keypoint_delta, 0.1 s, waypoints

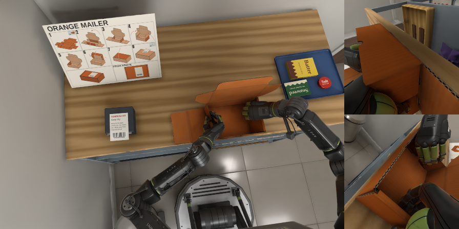R 371 1000 252, 13 96 27, -98 16 -9, 32, tips 16 26 124, 21 74 126, 4 73 125, -12 70 122, -27 69 109. L 170 988 234, -18 46 87, -98 -15 -13, 0, tips 17 -40 123, 22 -53 126, 2 -50 124, -12 -49 119, -27 -47 109. Base. Camera 1026, 1 97 24, 100 -1 0

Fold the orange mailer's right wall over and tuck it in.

R486504505522494481533503482t500499500i500498499m500495500r500495500l500498500 L495519498499486506498487506t505462477i497525488m502508495r500500500l500500500 B500500501
